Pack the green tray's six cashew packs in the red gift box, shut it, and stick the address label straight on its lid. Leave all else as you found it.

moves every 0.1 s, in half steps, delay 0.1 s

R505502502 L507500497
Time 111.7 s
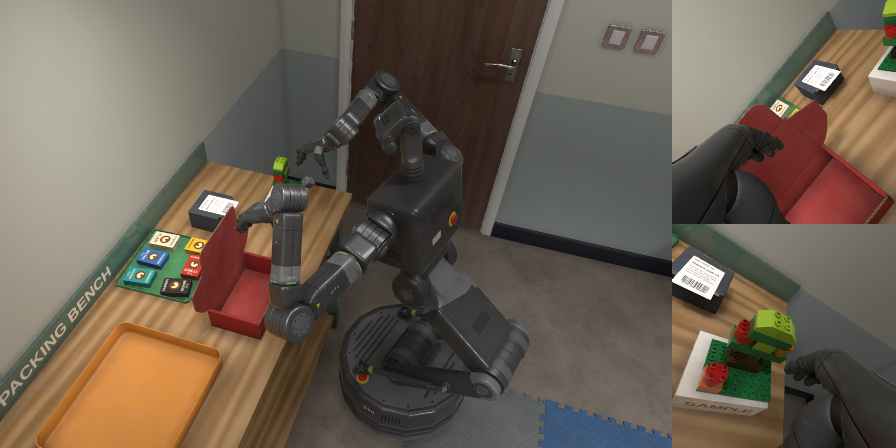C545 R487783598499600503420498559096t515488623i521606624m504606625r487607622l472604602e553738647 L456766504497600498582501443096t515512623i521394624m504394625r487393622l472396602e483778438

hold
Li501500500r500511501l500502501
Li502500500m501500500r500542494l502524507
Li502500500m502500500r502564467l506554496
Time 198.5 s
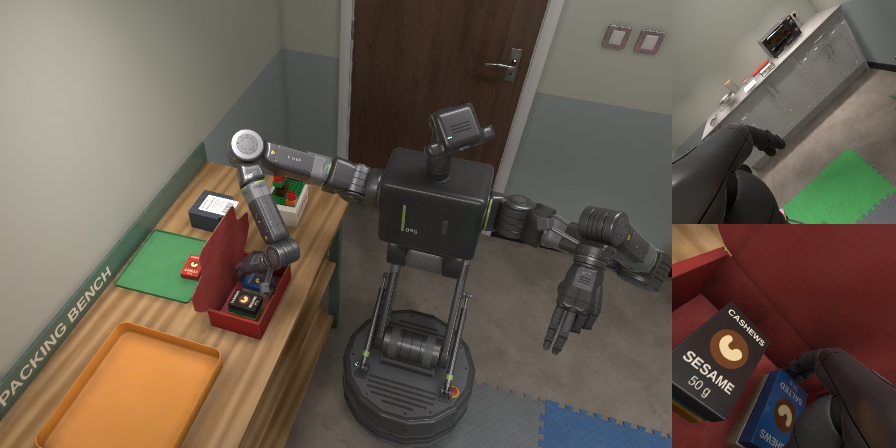C545 R447818506507598520405500531083t515498624i524596626m506596625r490543556l478542551e452722543 L614725402492598480546521586096t515512623i524394624m506394625r490460566l479461560e693740448

Rt500495500i500504500m500504500r500499501l500499501
Rr500499502
Rr500498506l501498505
R505490492t500497500i500502500m500503500r500499504l501499504
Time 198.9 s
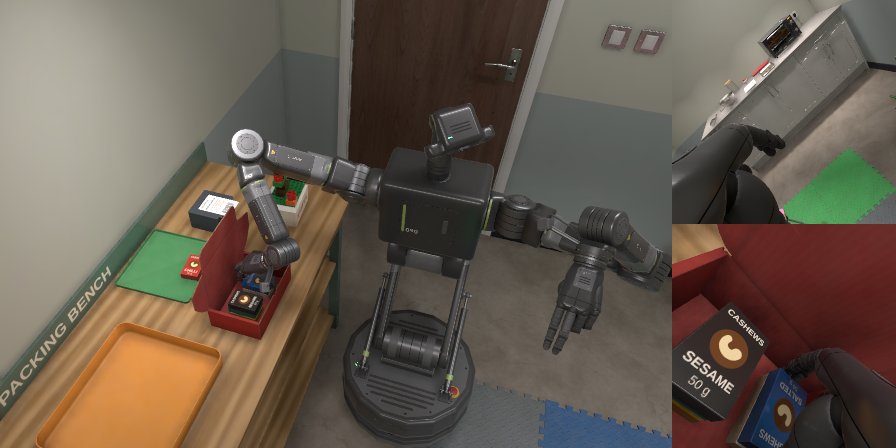C545 R447818506507598520405500531092t515493624i524600626m507600626r490542557l478541552e452722543 L614725402492598480546521586096t515512623i524394624m506394625r490460566l479461560e693740448

R505468492i500502500r500497504l501498504
R510442488500498500500r500498503l501498503
R518422480500494496500r500499503l500499503
R522408472502490493500r500500502l500500502
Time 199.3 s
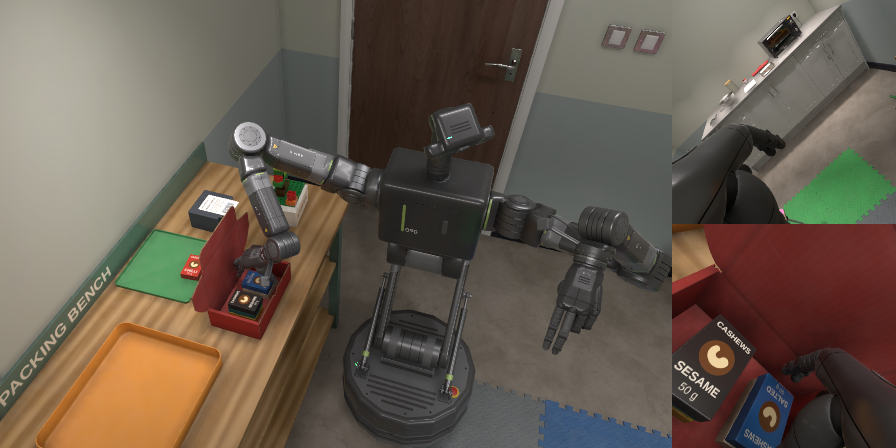C545 R448809505507598520405500530096t515491624i524603625m507602626r490539563l479538557e453718546 L613724402492598480546521586096t515512623i524394624m506394625r490460566l479461560e693740448

R522398468501486491500
R521392466501482491500r500501502l500501501
R519392465501480491500
R515392466501480491500
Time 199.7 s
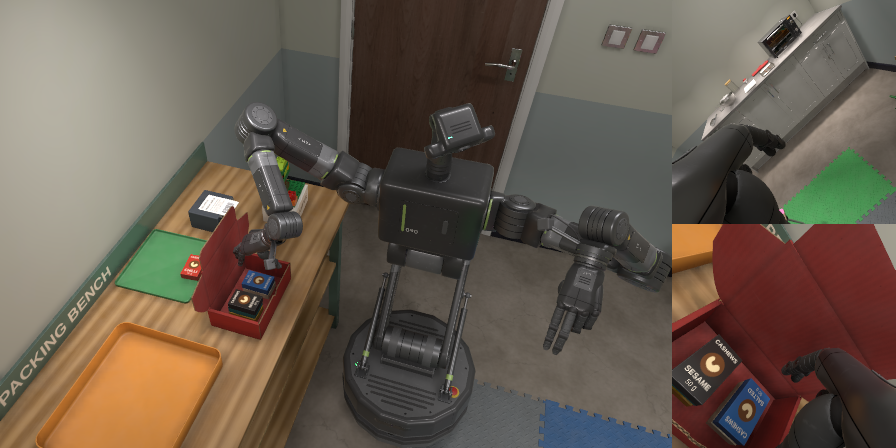C545 R452788501510597522402506519096t515491624i524602625m507602626r490540565l479539559e460707551 L614725402492598480546521586096t515512623i524394624m506394625r490460566l479461560e693740448

R510390470503478490500
R503390473501474491500
R493390477501470491500
R479394484499468492500
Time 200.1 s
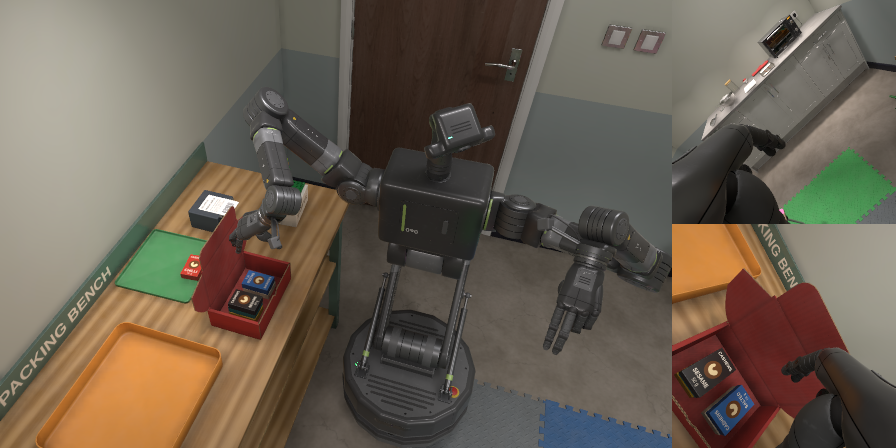C545 R452766496512596525401512501096t515491624i524602625m507602626r490540566l478539559e467699556 L614725402492598480546521586096t515512623i524394624m506394625r490460566l479461560e693740448

R461400493497466493500
R441416503495464493500
R422438515494464496500
R410460523492464497500
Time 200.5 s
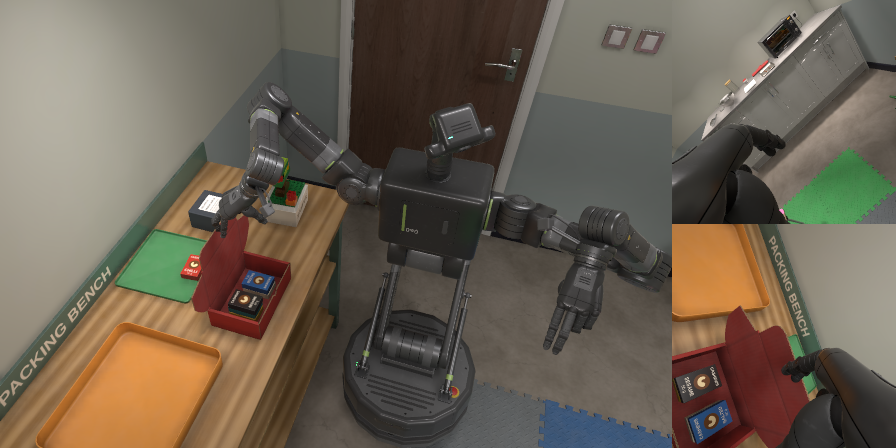C545 R443747496511596526404518477096t515491624i524602625m507602626r490540566l478539559e468700564 L614724402492598480546521586096t515512623i524394624m506394625r490460566l479461560e693740448

R403478531490466497500
R402496535489466500500
R405510536490468502500
R407524536490468502500
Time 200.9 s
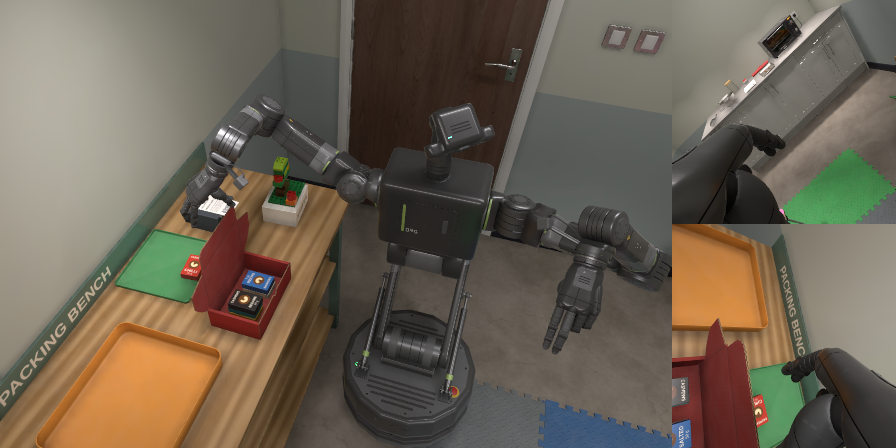C545 R421743504507597521413517453096t515491624i524602625m507602626r490540566l478539559e463714573 L613724402492598480546521586096t515512623i524394624m506394625r490460566l479461560e693740448

R411534536492470501500e477592524
R415546537492468501500e490568523
R423556538492468501500
R438570539491466504500
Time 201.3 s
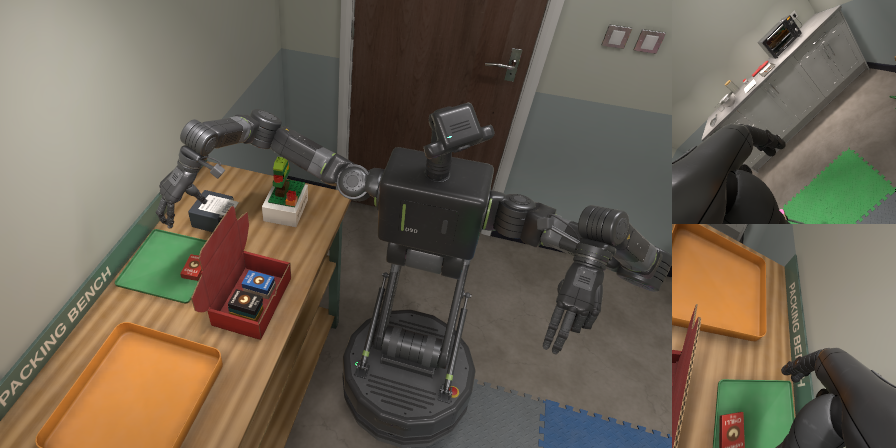C545 R400754513503599515428513432096t515491624i524602625m507602626r490540566l478539559e460731581 L614724402492598480546521586096t515512623i524394624m506394625r490460566l479461560e693740449

R450582538493466505500
R465592533494466507500
R482600526497466508500
R495606521497466510500
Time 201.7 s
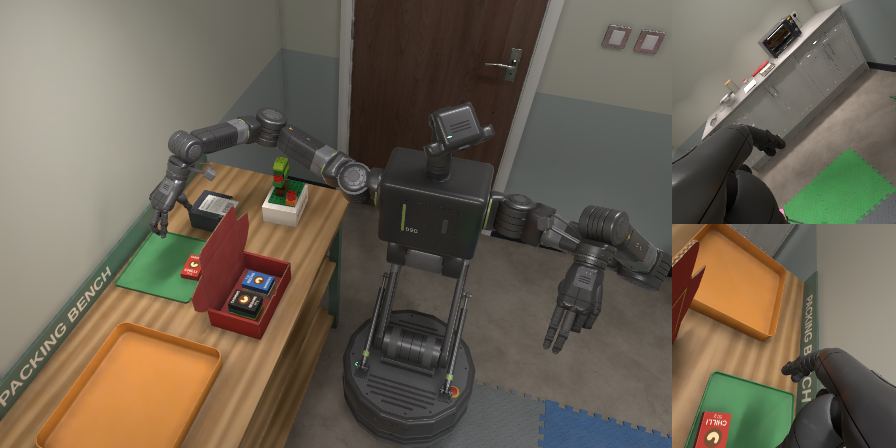C545 R392770520497599511444508417096t515491624i524602625m507602626r490540566l478539559e463734588 L614724402492598480546521586096t515512623i524394624m506394625r490460566l479461560e693740449

R506610517497468510500
R513610512497472510500
R519612510497474510500
R522610507499478509500
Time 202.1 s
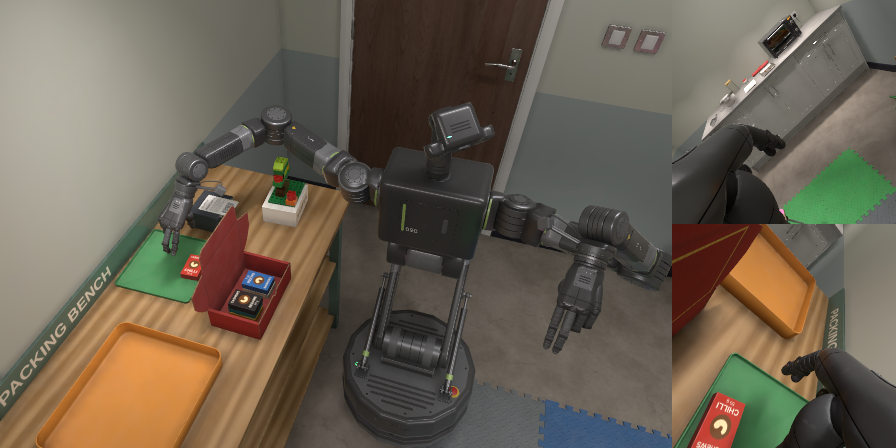C545 R392792524488599508464503407096t515491624i524602625m507602626r490540566l478539559e468736594 L614724402492598480546521586096t515512623i524394624m506394625r490460566l479461560e693740449

R520606503499480509500
R517592500499484509500
R512572498500490504500
R510546498501496502500
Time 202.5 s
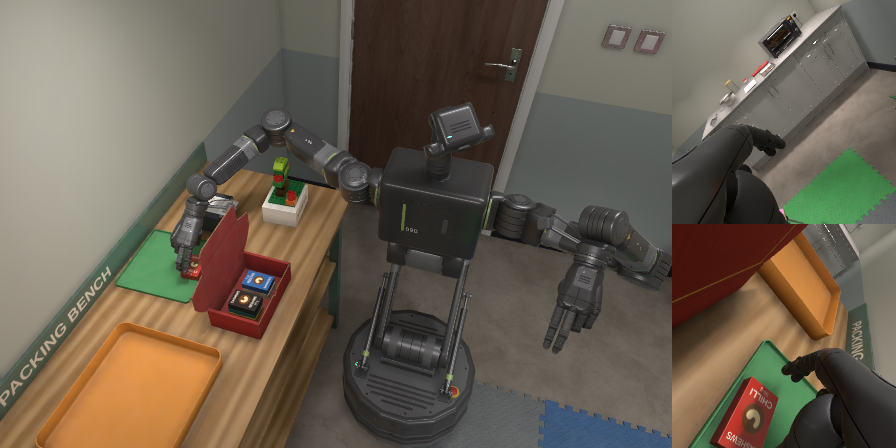C545 R395813526480598504477499403096t515491624i524602625m507602626r490540566l478539559e469740596 L614724402492598480546521586096t515512623i524394624m506394625r490460566l479461560e693740449

hold
hold
R507500497
hold
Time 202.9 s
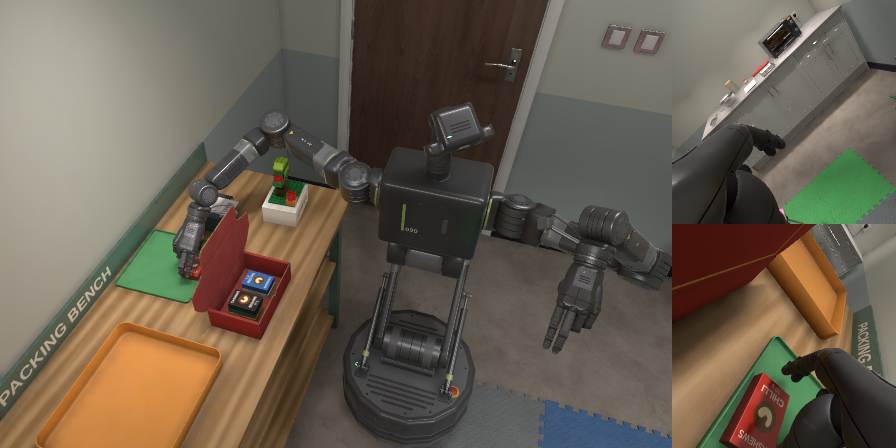C545 R395816526479598504479499402096t515491624i524602625m507602626r490540566l478539559e468741596 L614724402492598480546522586096t515512623i524394624m506394625r490460566l479461560e693740449

R507510497
R512524498
R513532499
R510530498
R507522497t500506500i500497500m500496500
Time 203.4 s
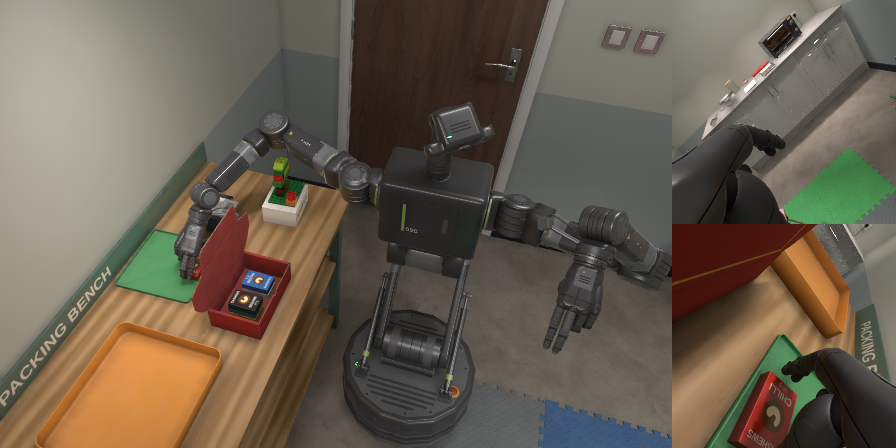C545 R396820526480598504478499402096t515491624i524602625m507602626r490540566l478539559e468742595 L614724402492598480546521586096t515512623i524394624m506394625r490460566l479461560e693740449

R509516496
R509510496t500505500i500497500m500496500
Rt500505500i500496500m500495500
Rt500506500i500496500
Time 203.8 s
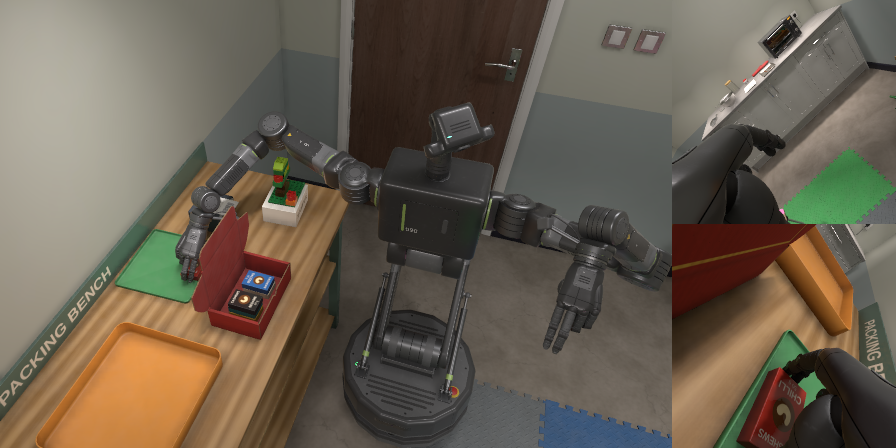C545 R396823526480598504478499402087t515497624i524599626m507599626r490540566l478539559e467742595 L614724402492598480546521586096t515512623i524394624m506394625r490460566l479461560e693740449

Ri500496500m500495500
Rt500501500i500501500m499500500
Rt500506501i500499500m500498500r500500499
Rt500511501i500496501m500496500r500500497l501500498
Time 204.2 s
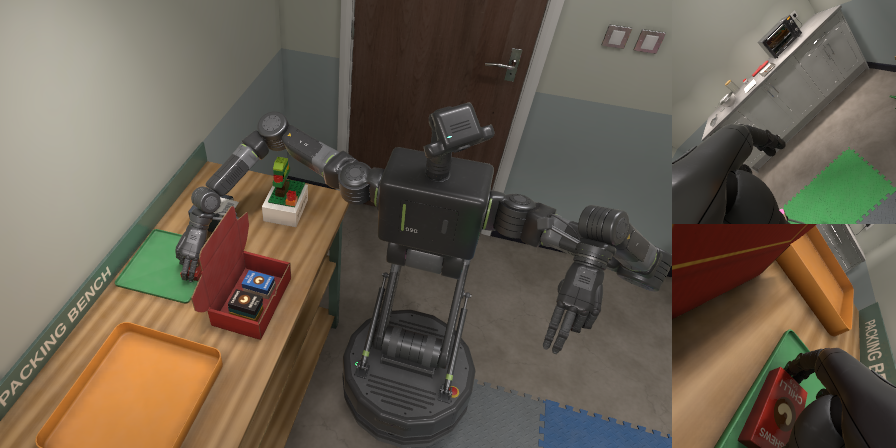C545 R396824526480598504479499402082t515499624i524597626m506596625r490540566l478539559e467742595 L614724402492598480546521586096t515512623i524394624m506394625r490460566l479461560e693740449

Rt500513501i500495501m500494500
Ri500495501m500493500r500500497l501500497
Ri499494501r500500497
Rm500493500l501500498e475524473
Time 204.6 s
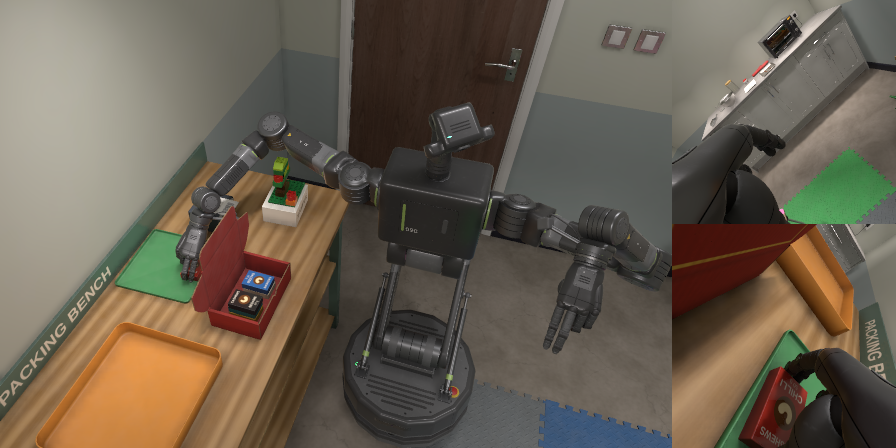C545 R396824526480598504479499402080t515502625i524596626m506596625r490540562l479539557e467742595 L614724402492598480546521586096t515512623i524394624m506394625r490460566l479461560e693740449

R508500499r500500497l500500498
R506498500l500500498e474516471
R506478498502502499500
R506456498r500501497l500501498
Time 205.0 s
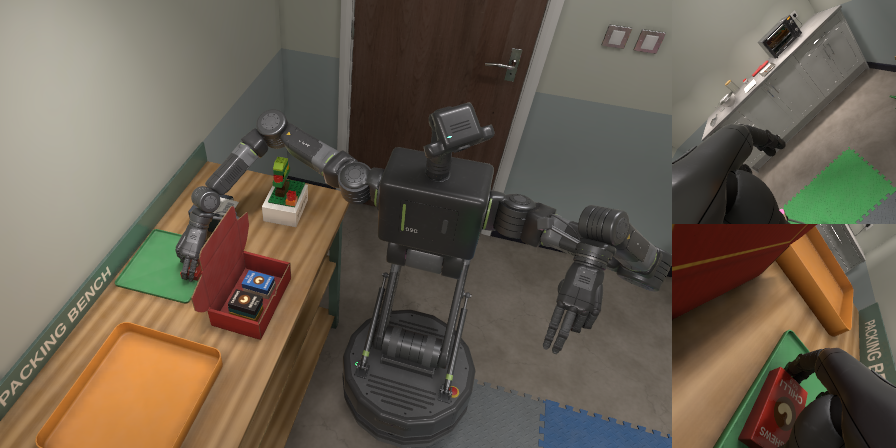C545 R396823526480598504479499402079t515501625i523596626m506595626r490540559l479539554e467740594 L614724402492598480546521586096t515512623i524394624m506394625r490460566l479461560e693740449

R503426497
R500406494502504499500
R494394490504506499500r499501499l500501499
R488390485505510496500
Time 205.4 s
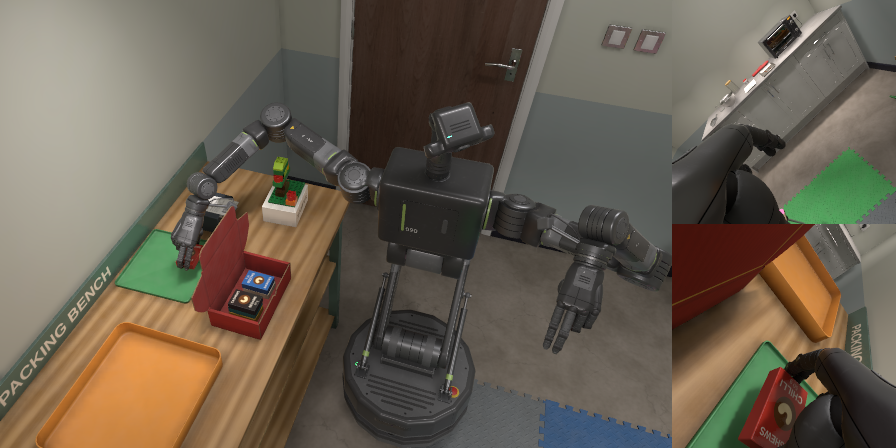C545 R395807525479598505478500403079t515501625i523596626m506595626r491541557l479540552e469735595 L614724402492598480546522586096t515512623i524394624m506394625r490460566l479461560e693740449

R484386480505514496500
R486388473506516498500t499511501r500502499l500501499
R493388466507520497500
R502390461507526497500
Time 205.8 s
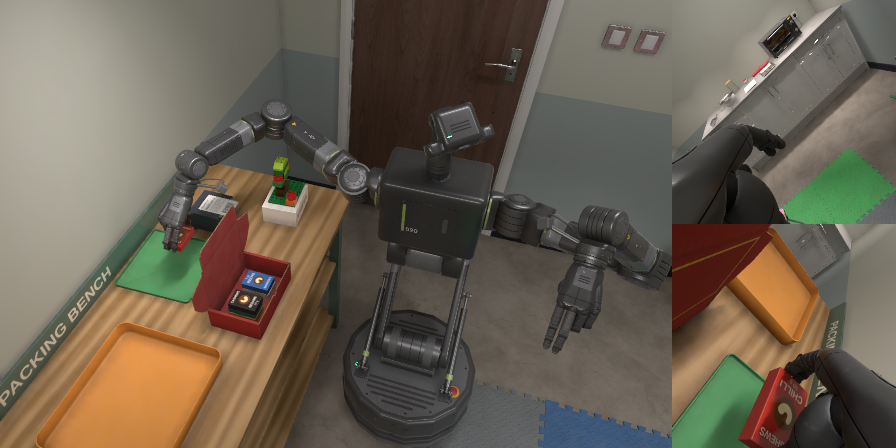C545 R391780521482598512466505406079t515501625i523595626m506595626r490543556l478542551e467729591 L614724402492598480546521586096t515512623i524394624m506394625r490460566l479461560e693740449

R516396453507530497500
R532402449506532498500
R552410446505536496500
R567418445503538497500e480476452
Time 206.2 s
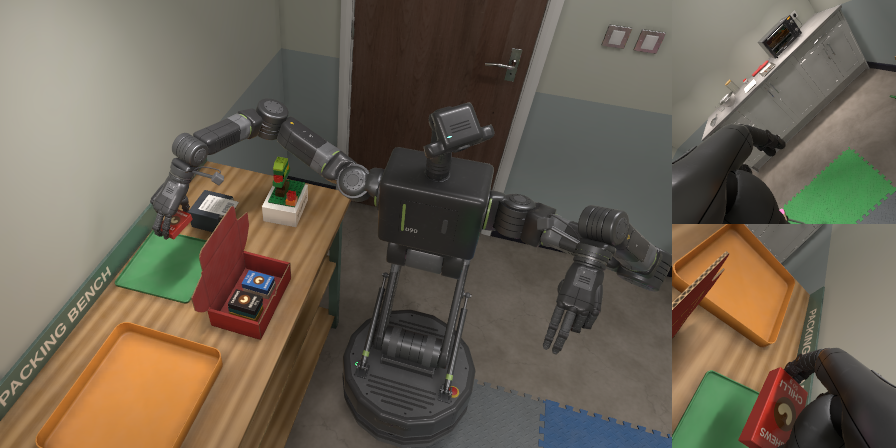C545 R395762514487597519449509415079t514501625i523595626m506595626r490543556l478542551e465726586 L614724402492598480546521586096t515512623i524394624m506394625r490460566l479461560e693740449

R579428442504538499500
R587436443502538499500
R593448445502540499500t501512500
R593458447500540500500
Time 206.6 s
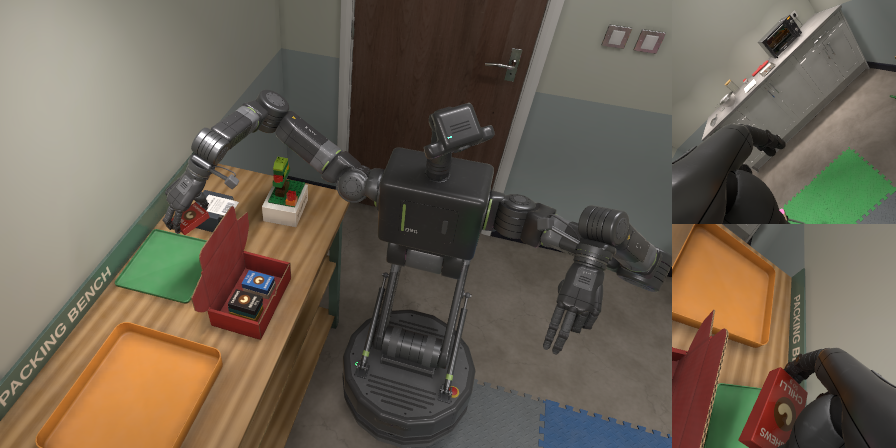C545 R411748503494597524427512432079t514501625i523595626m506595626r490543556l478542551e465714578 L614724402492598480546521586096t515512623i524394624m506394625r490460566l479461560e693740449

R595470451500540500500
R594482455500540500500
R591498463500542500500e512468470
R587512469498540501500e509476473
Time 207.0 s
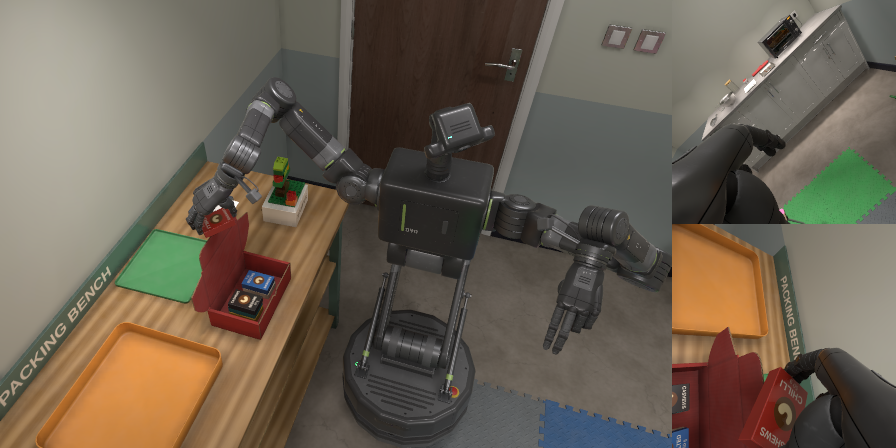C545 R430744495500596527411512456079t515501625i523595626m506595626r490543556l478542551e471699569 L614724402492598480546521586096t515512623i524394624m506394625r490460566l479461560e693740448

R579532478498540501500e491500482
R570552488498540501500e470524488
R555576503496540501500e463536497
R541592512497538503500e463538504
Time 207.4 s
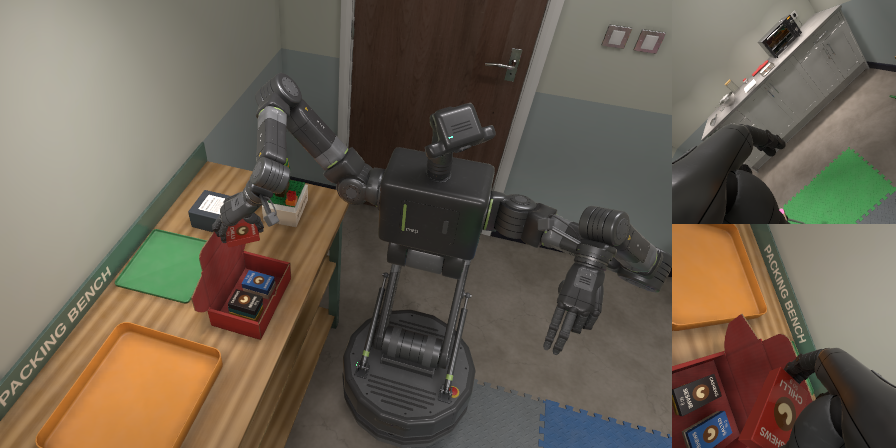C545 R446752492506597525402511483079t515501625i523595626m506595626r490543556l478542551e476691560 L614725402492598480546521586096t515512623i524394624m506394625r490460566l479461560e693740448

R529606521497534503500e459542505
R517608523497530503500e455548506
R508608527500526504500
R504610526500524504500
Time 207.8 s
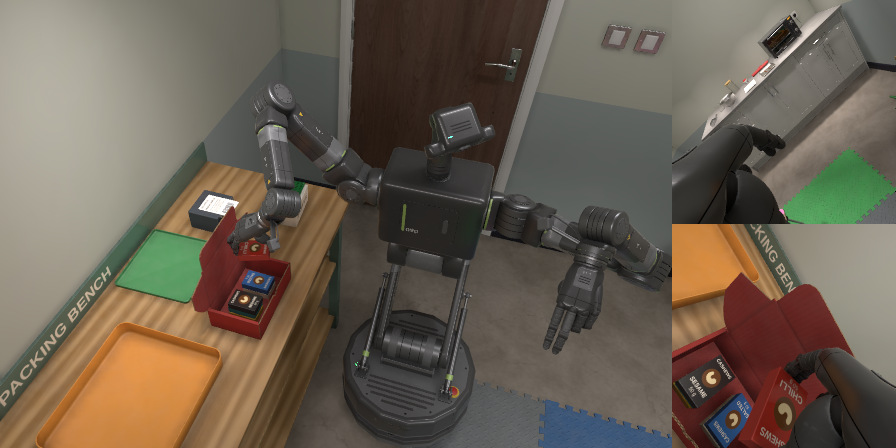C545 R450774497509597522400508506079t515501625i523595626m506595626r490543556l478542551e472693555 L614724402492598480546521586096t515512623i524394624m506394625r490460566l479461560e693740448

R500608528498524505500
R497602527498524505500
R497582520500520504500
R499560513500516504500
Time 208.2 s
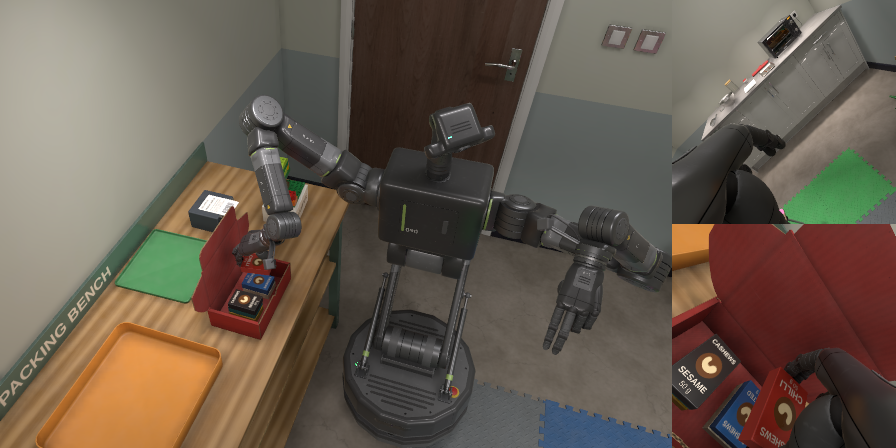C545 R449798504509598520403504523079t515501625i523595626m506595626r490543556l478542551e462703549 L613724402492598480546521586096t515512623i524394624m506394625r490460566l479461560e693740448

R501532504500510504500
hold
R505502492
hold
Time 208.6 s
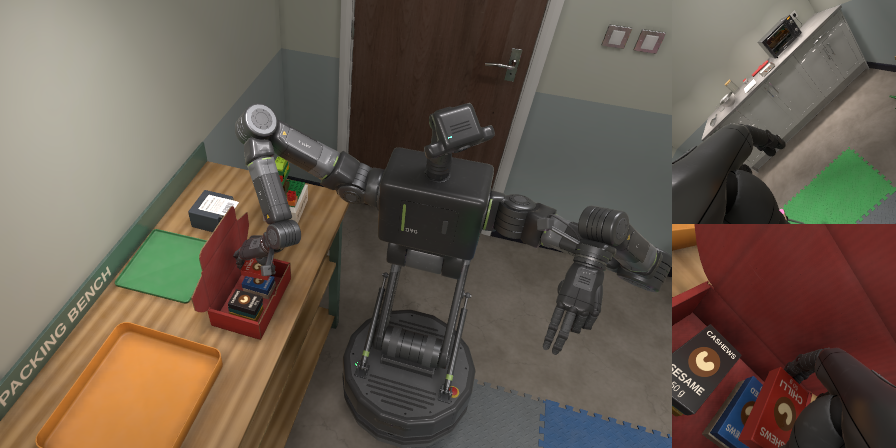C545 R449802506507598520404502527079t515501625i523595626m506595626r490543556l478542551e461705547 L614724402492598480546521586096t515512623i524394624m506394625r490460566l479461560e693740448

hold
R502512495500506500500
R501526497499510503500
R501536497499508503500
R502538495501504502500
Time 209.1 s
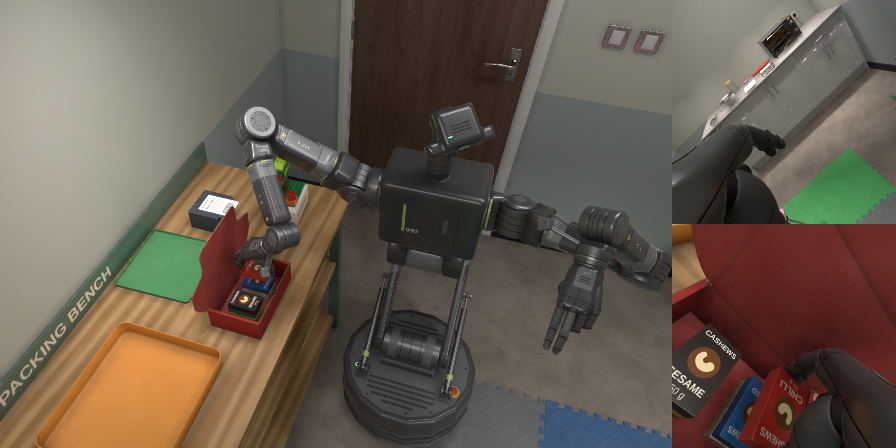C545 R448804506507598520405501530079t515501624i523595626m506595626r490543556l478542551e459707546 L614724402492598480546521586096t515512623i524394624m506394625r490460566l479461560e693740448

R504534494
R506530493t500509500i500497500m500495500
R506520493t500503500i500499500m500498500
R505512492t500499500i500501500m500501500
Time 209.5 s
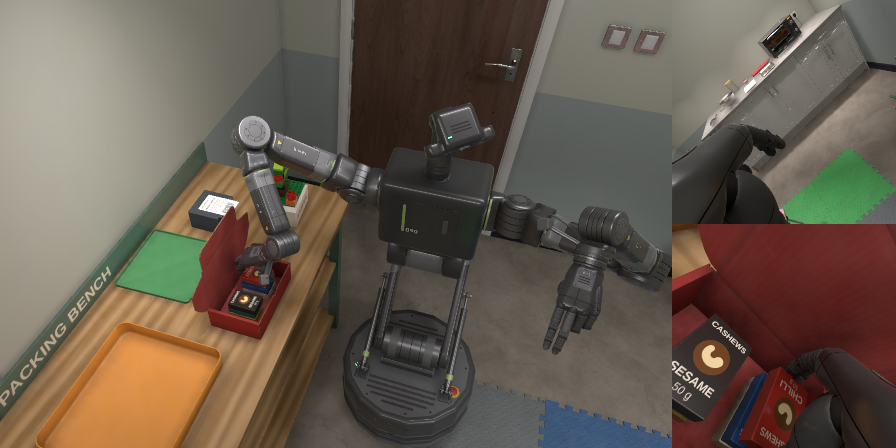C545 R448811507507598520405500531079t515501624i523595626m506595626r490543556l478542551e456711543 L614724402492598480546521586096t515512623i524394624m506394625r490460566l479461560e693740448

R505504492t500499500i500501500
Rt500498500i500502500m500502500
Rt500498500i500503500m500503500
Rt500496500i500503500m500504500
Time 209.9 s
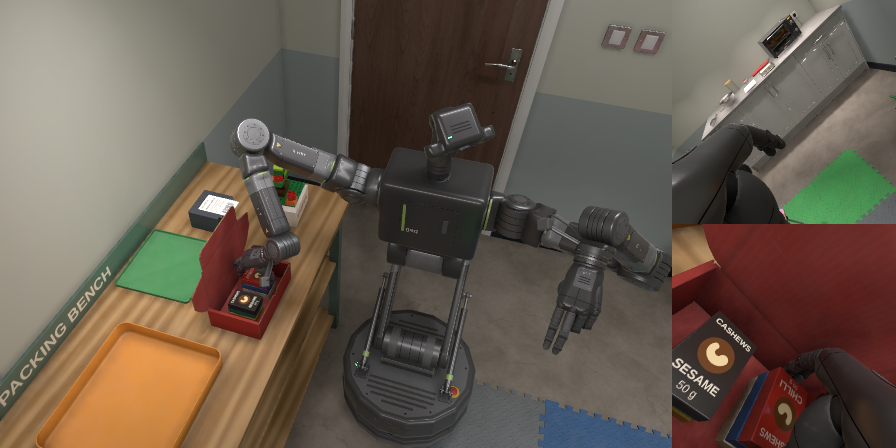C545 R448812506507598520405500531083t515499624i524597626m506597626r490543556l478542551e456712542 L614724402492598480546521586096t515512623i524394624m506394625r490460566l479461560e693740448

Rt500495500m500502500r500499502l500499501
Rm500501500r500497503l501498505
R506492493r500499505l500499503
R506474493r500499503l501498504
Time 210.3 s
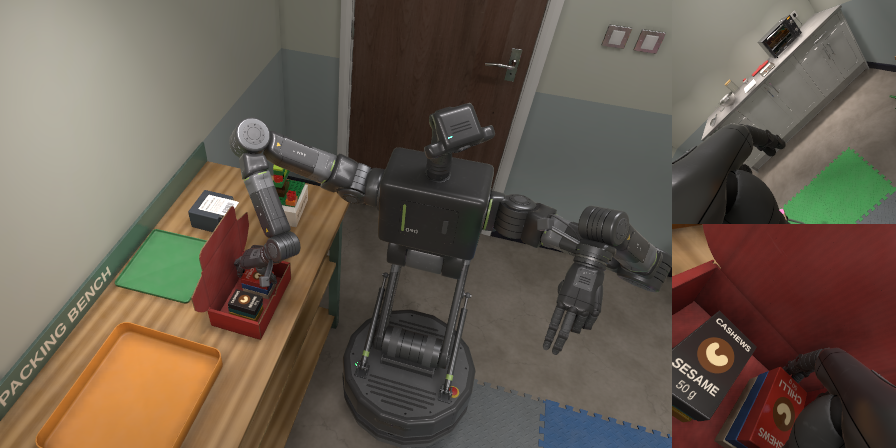C545 R448812506507598520405500531092t515494624i524600626m506600626r490542558l478541552e456712542 L614725402492598480546521586096t515512623i524394624m506394625r490460566l479461560e693740448

R505458492499498498500r500500502l501498503
R506454489501490497500r500501504l501498503e515480550
R506444483502480495500r500500504l500500502e520476552
R506424472502470495500e527472560
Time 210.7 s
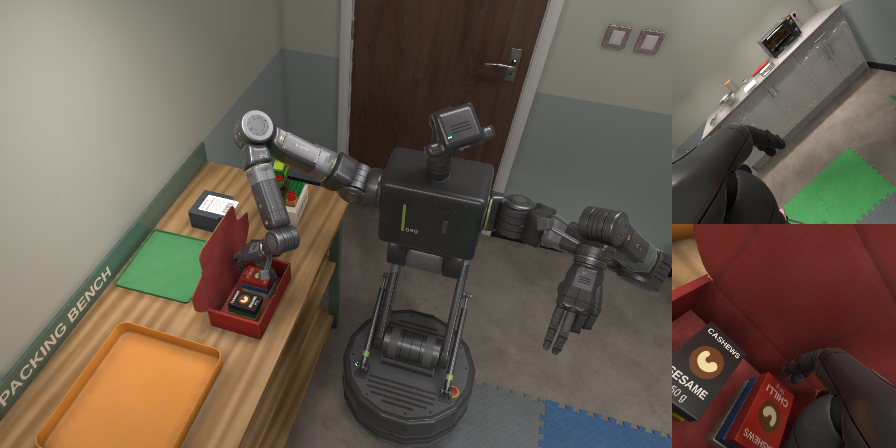C545 R448805506507598520404501528092t515493624i524600626m506600626r490541562l479538557e459707546 L614724402492598480546521586096t515512623i524394624m506394625r490460566l479461560e693740448

R507408463502466493500t500506501i500496500m500496500r500499503l500501502
R508402459502462493500t500512501i500490500m500490500
R506406459502462495500t500512500i500489500m500489500
R507412461500462496500t500510500i500490500m500489500
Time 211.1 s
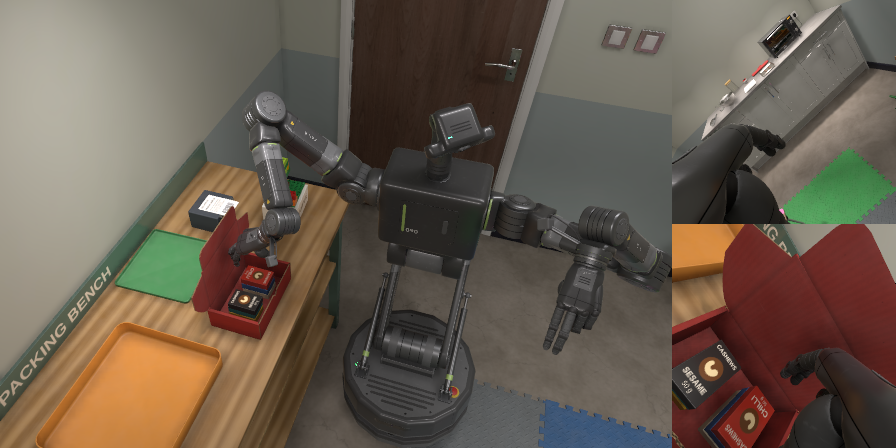C545 R448787501506597523400505505083t515498625i524595626m506596626r490540566l478539559e467698553 L614725402492598480546521586096t515512623i524394624m506394625r490460566l479461560e693740448

R508422465497462497500t500508500i500490500m500488500
R509432467495462498500t500510500i500490500m500488500
R508444471495462498500t500509500i500490500m500488500
R510454475493462498500t500508500i500489500m500488500
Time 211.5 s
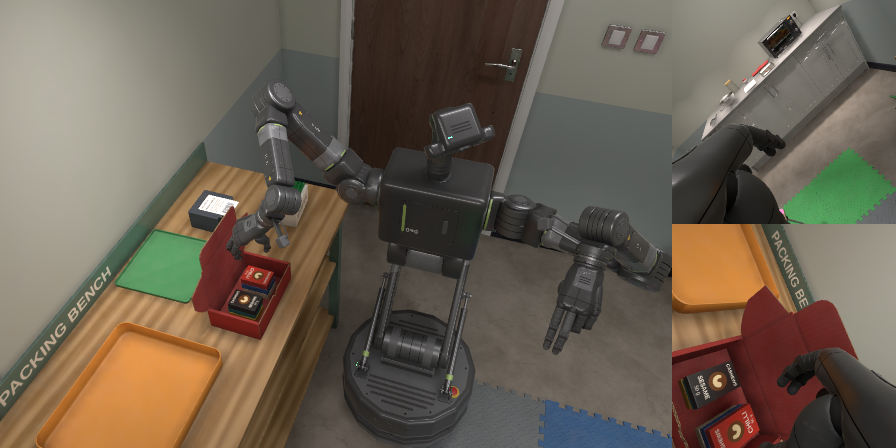C545 R448771495502597523403507477056t515511625i524582626m506581626r490540566l479539560e472695561 L614724402492598480546521586096t515512623i524394624m506394625r490460566l479461560e693740448

R510464477491462499500t500509500i500488500m500494500e484550566
R509470477491464499500t500510500i500493500m500494500
R509476479490464497500t500501499i500497499m500498499
R510480481489464498500t501505499i500495499m500494499r500500498l500500499
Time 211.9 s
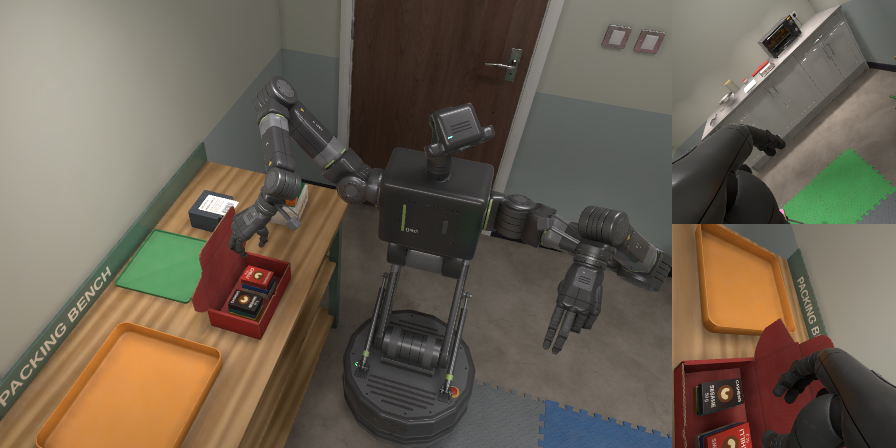C545 R449763491497598518413506451033t515522625i524569626m506571626r490540566l479539560e472698569 L614724402492598480546521586096t515512623i524394624m506394625r490460566l479461560e693740448

R511486483489464498500t500501500i500499500m500499500r500500499l501500500e477574564
R510492486489464498500t500506500i500497500m500498500e480574561
R512494487489464498500t500501500i500501500m500501500r500500501l500500501e484576560
R512498487489464498500t500501500i500501500e485578557
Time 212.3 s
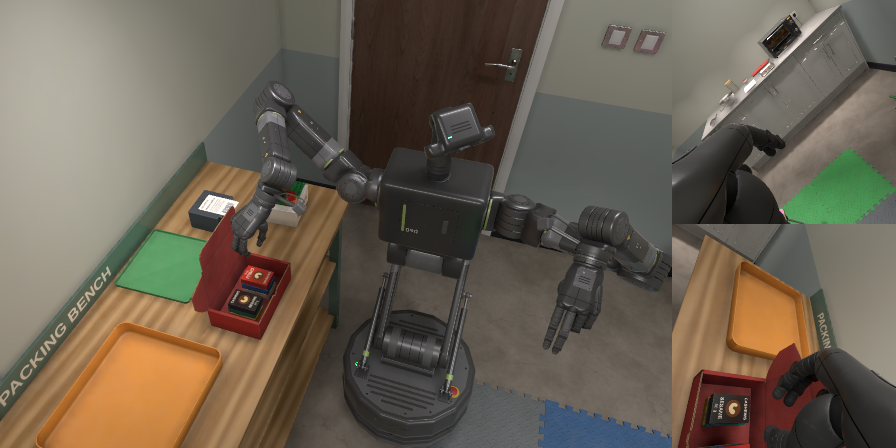C545 R450761488494599509429503429027t515525624i524566625m506567625r490540565l479539559e469707577 L614724402492598480546521586096t515512623i524394624m506394625r490460566l479461560e693740448

R515502488489462498500e491574555
R515502490487462499500e497570555
R514506492487464499500
R515508494485464499500
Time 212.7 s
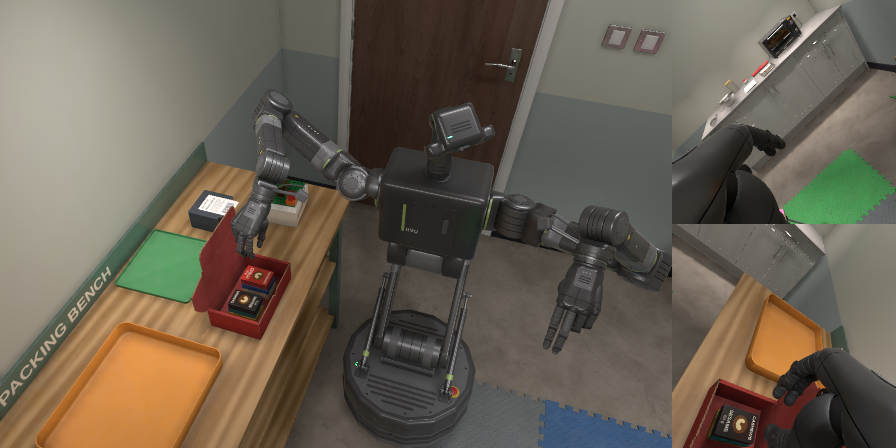C545 R452761488494600499451496413027t515526624i524567625m506567625r490540566l478539560e467718585 L614724402492598480546521586096t515512623i524394624m506394625r490460566l479461560e693740448

R516510496485466499500
R515510499484466502500
R513512499485472501500
R512510498489478500500
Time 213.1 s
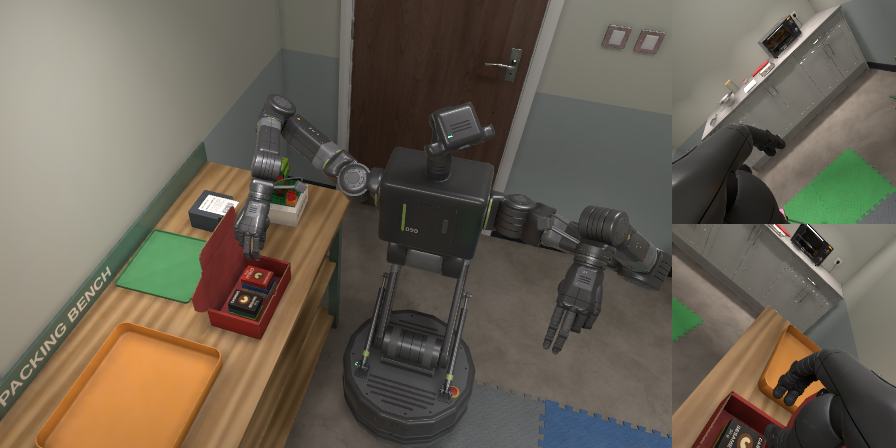C545 R454763488495599486474485405027t515526624i524567625m506567625r490540566l478539560e470726593 L614724402492598480546521586096t515512623i524394624m506394625r490460566l479461560e693740449

R509506495494486500500
hold
hold
hold
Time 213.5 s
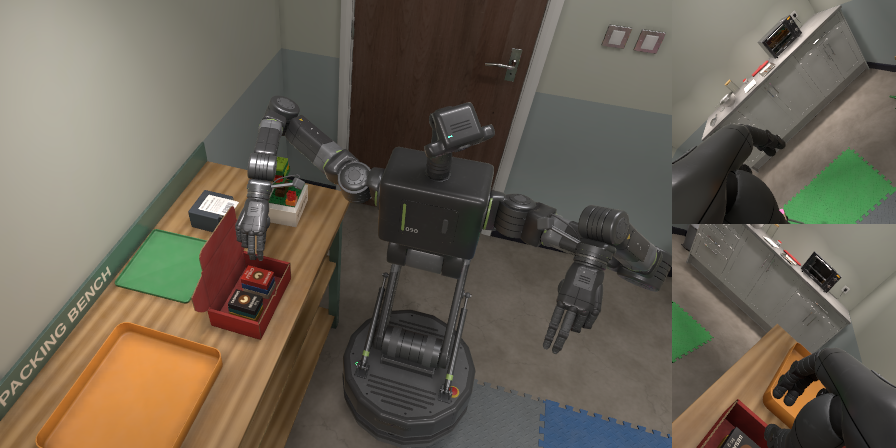C545 R455765489497598479485479403027t515526624i524567625m506567625r490540566l478539560e472729596 L614724402492598480546521586096t515512623i524394624m506394625r490460566l479461560e693740449

Re498524505
R504496488
R501492480499498498500e485536495
R496488472e473546487
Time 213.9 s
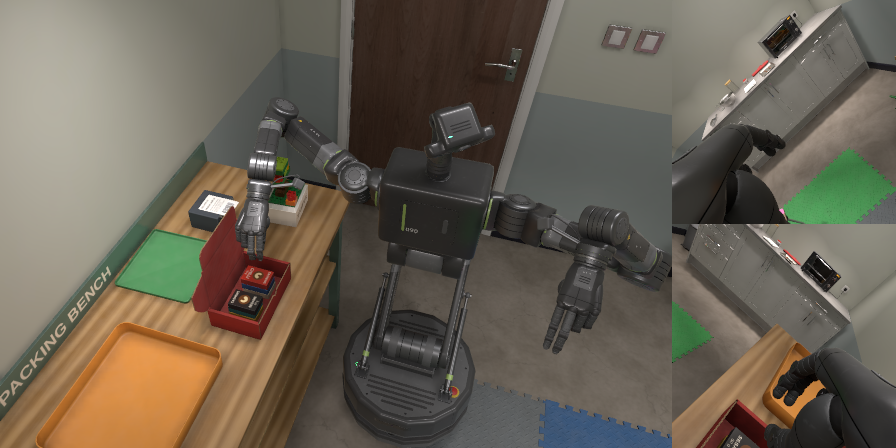C545 R454764488497598479485479403027t515526624i524567625m506567625r490540566l478539560e471730596 L614724402492598480546521586096t515512623i524394624m506394625r490460566l479461560e693740448

R491482465499498496500e465554477
R488474457499498496500e461554466
R487468449499496496500e459550454
R489460442e456548442
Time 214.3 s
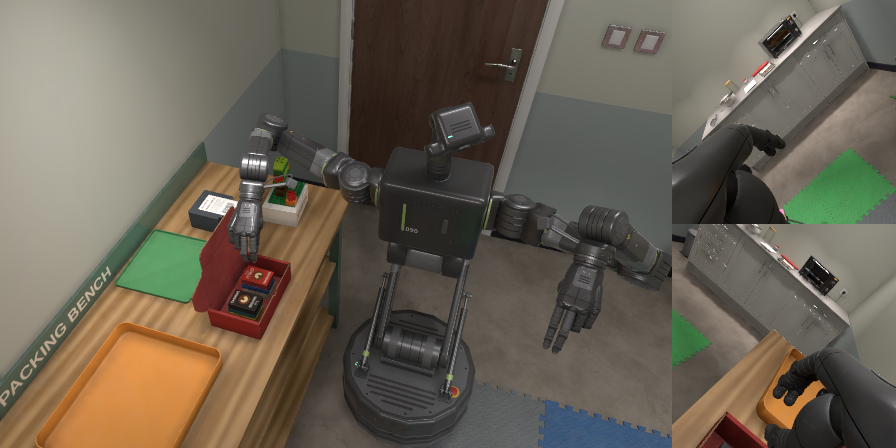C545 R451760482499597477485477404027t515526624i524567625m506567625r490540566l478539560e463739589 L614724402492598480546521586096t515512623i524394624m506394625r490460566l479461560e693740448

R491450437499498498500e458536430
R496442433499498498500e461528427
R502434433
R509426434
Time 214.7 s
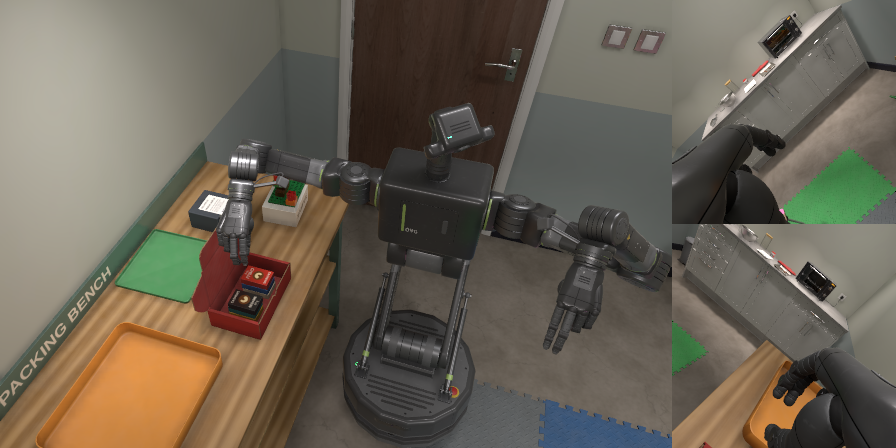C545 R447747469501597475486476404027t515526624i524567625m506567625r490540566l478539560e450748565 L614724402492598480546521586096t515512623i524394624m506394625r490460566l479461560e693740448

R515420439503500501500e482490424
R522418445503500503500e490478433 Le452466463
R529420453503500503500e497470448 Le451468461
R531428463503500503500e502474461
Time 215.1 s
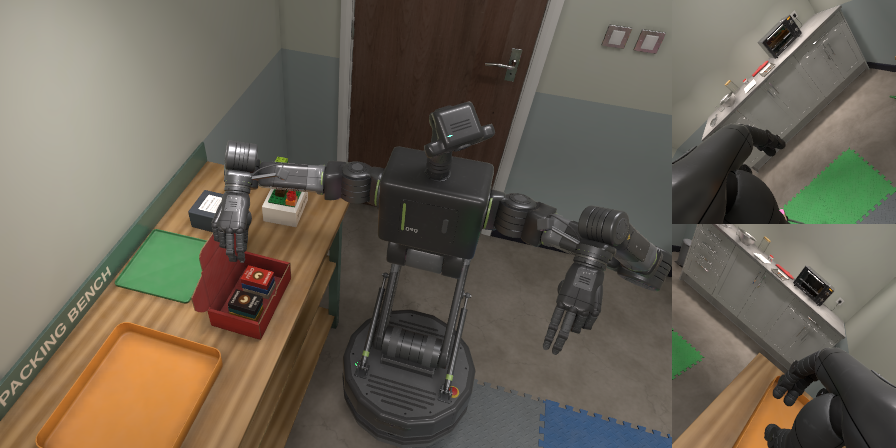C545 R449733459499597477486477404027t515526624i524567625m506567625r490540566l478539560e447745547 L613724402492598480546521586096t515512623i524394624m506394625r490460566l479461560e693739449

R530436471503502503500e504476471
R528444479503502503500
R524458484503502501500
R518474491
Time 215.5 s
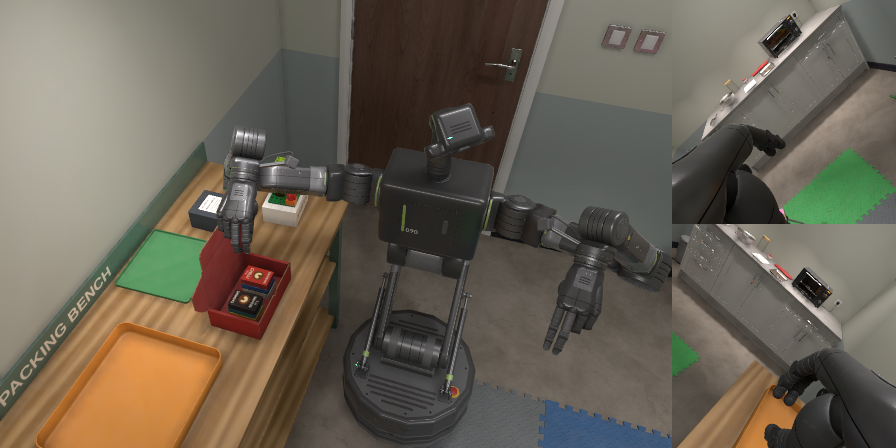C545 R454720454497598479485479403027t515526624i524567625m506567625r490540566l478539560e448735532 L614725402492598480546521586096t515512623i524394624m506394625r490460566l479461560e693740448

hold
hold
hold
hold
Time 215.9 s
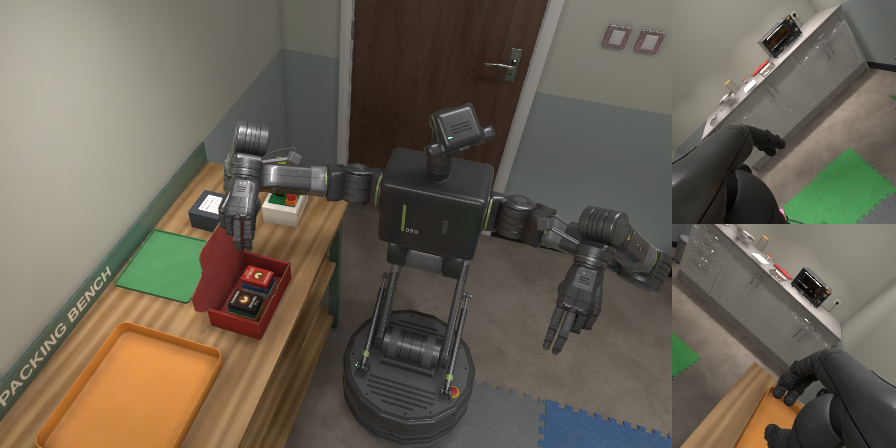C545 R455717454497598479484479404027t515526624i524567625m506567625r490540566l478539560e449733529 L614725402492598480546521586096t515512623i524394624m506394625r490460566l479461560e693740448

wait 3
R507500497
hold
hold
R507500495
